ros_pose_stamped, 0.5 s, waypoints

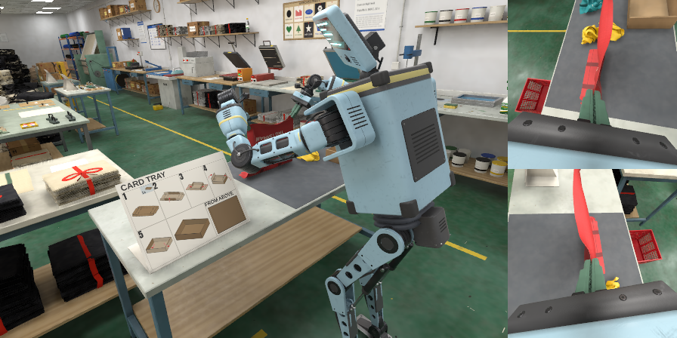R 591 -137 1080, 19 60 -78, 96 5 27, 2. L 589 171 1082, 20 -61 -77, -96 3 -27, 2. Base. Camera -525 1045 1474, 72 -58 -40, -64 -76 -5
right_pose: {position: {x: 0.5909, y: -0.1370, z: 1.0804}, orientation: {x: -0.618, y: -0.711, z: -0.307, w: 0.135}}
right_gripper: {position: 0.0017}
left_pose: {position: {x: 0.5894, y: 0.1715, z: 1.0816}, orientation: {x: 0.622, y: -0.705, z: 0.313, w: 0.136}}
left_gripper: {position: 0.0017}
base: {forward: 0.0000, left: 0.0000, turn_left: 0.000}

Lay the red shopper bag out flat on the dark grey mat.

right_pose: {position: {x: 0.4533, y: -0.1362, z: 0.9504}, orientation: {x: -0.577, y: -0.771, z: -0.261, w: 0.063}}
right_gripper: {position: 0.0009}
left_pose: {position: {x: 0.4500, y: 0.1671, z: 0.9517}, orientation: {x: 0.583, y: -0.765, z: 0.266, w: 0.066}}
left_gripper: {position: 0.0000}
base: {forward: 0.0000, left: -0.0001, turn_left: 0.000}
